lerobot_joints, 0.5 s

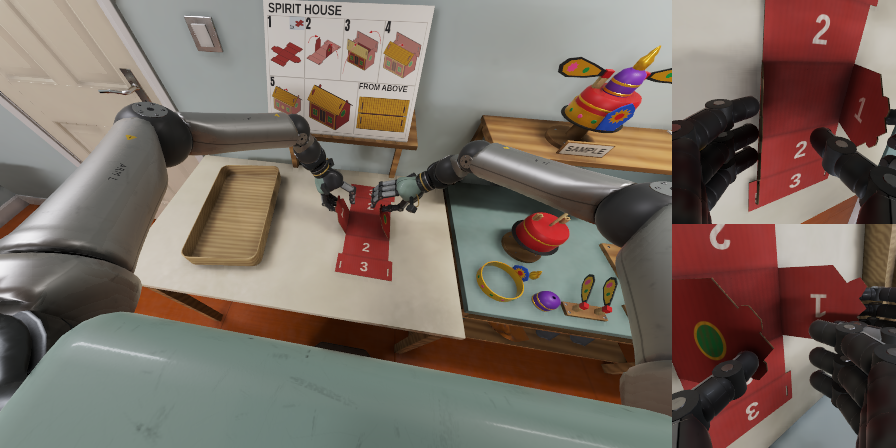R joints 82 32 -103 71 -41 31 47, 631 -57 124, -2 69 -73, -1 73 69, 39, tips 0 -30 145, 23 28 146, 0 28 147, -23 28 147. L joints 89 25 -113 71 -45 24 -126, 635 68 105, 0 -47 -88, 1 -88 47, 40, tips 0 30 145, 23 -27 146, 0 -28 146, -23 -28 147. Torso joints 710. Base. Camera 128 12 705, 56 9 -82, 16 -99 0
{"right_j1.pos": 81.7, "right_j2.pos": 31.6, "right_j3.pos": -102.6, "right_j4.pos": 70.9, "right_j5.pos": -41.4, "right_j6.pos": 31.2, "right_j7.pos": 47.4, "right_grip.pos": 31, "right_thumb_x.pos": 0.0, "right_thumb_y.pos": -29.5, "right_thumb_z.pos": 145.1, "right_index_x.pos": 23.0, "right_index_y.pos": 27.7, "right_index_z.pos": 146.5, "right_middle_x.pos": 0.0, "right_middle_y.pos": 27.6, "right_middle_z.pos": 147.0, "right_ring_x.pos": -23.0, "right_ring_y.pos": 27.8, "right_ring_z.pos": 147.0, "left_j1.pos": 88.9, "left_j2.pos": 25.0, "left_j3.pos": -112.5, "left_j4.pos": 71.1, "left_j5.pos": -45.4, "left_j6.pos": 24.1, "left_j7.pos": -125.7, "left_grip.pos": 32, "left_thumb_x.pos": 0.0, "left_thumb_y.pos": 30.0, "left_thumb_z.pos": 144.8, "left_index_x.pos": 23.0, "left_index_y.pos": -27.4, "left_index_z.pos": 146.3, "left_middle_x.pos": 0.0, "left_middle_y.pos": -27.5, "left_middle_z.pos": 146.2, "left_ring_x.pos": -23.0, "left_ring_y.pos": -27.9, "left_ring_z.pos": 146.7, "t1.pos": 709.6, "forward.pos": 0.0, "left.pos": 0.0, "turn_left.pos": 0.0}

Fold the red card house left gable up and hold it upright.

{"right_j1.pos": 81.7, "right_j2.pos": 31.6, "right_j3.pos": -102.6, "right_j4.pos": 70.9, "right_j5.pos": -41.4, "right_j6.pos": 31.2, "right_j7.pos": 47.4, "right_grip.pos": 31, "right_thumb_x.pos": 0.0, "right_thumb_y.pos": -28.7, "right_thumb_z.pos": 144.8, "right_index_x.pos": 23.0, "right_index_y.pos": 27.7, "right_index_z.pos": 146.7, "right_middle_x.pos": 0.0, "right_middle_y.pos": 28.1, "right_middle_z.pos": 146.7, "right_ring_x.pos": -23.0, "right_ring_y.pos": 28.4, "right_ring_z.pos": 147.1, "left_j1.pos": 89.6, "left_j2.pos": 20.5, "left_j3.pos": -115.3, "left_j4.pos": 67.0, "left_j5.pos": -47.5, "left_j6.pos": 24.1, "left_j7.pos": -127.0, "left_grip.pos": 22, "left_thumb_x.pos": 0.0, "left_thumb_y.pos": 22.7, "left_thumb_z.pos": 144.8, "left_index_x.pos": 23.0, "left_index_y.pos": -21.6, "left_index_z.pos": 146.2, "left_middle_x.pos": 0.0, "left_middle_y.pos": -21.8, "left_middle_z.pos": 146.2, "left_ring_x.pos": -23.0, "left_ring_y.pos": -23.9, "left_ring_z.pos": 146.8, "t1.pos": 709.7, "forward.pos": 0.1, "left.pos": 0.2, "turn_left.pos": 0.0}
